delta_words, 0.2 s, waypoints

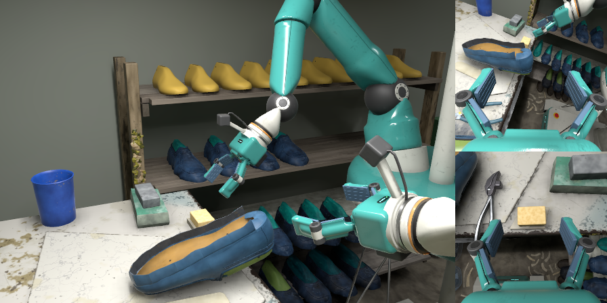R -24 350 813, -64 72 -28, -40 0 91, 80. L 138 255 513, -53 26 81, 79 -20 58, 96. Camera 453, 0 31 95, 100 0 0

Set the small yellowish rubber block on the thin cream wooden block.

R right 7 up 8 away 4 tipright 1 L right 0 tipaway 0
